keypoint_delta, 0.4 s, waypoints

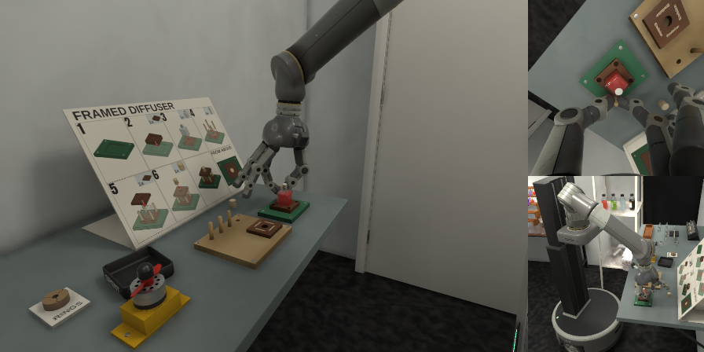R 37 250 680, -10 99 -2, -96 -10 -26, 0, tips 0 -13 174, 30 94 176, 0 10 177, -30 106 171. Camera 306, -1 31 95, 100 2 0

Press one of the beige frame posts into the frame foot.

R500500500506500501496498498t500496500i500500500m500503500r500500500
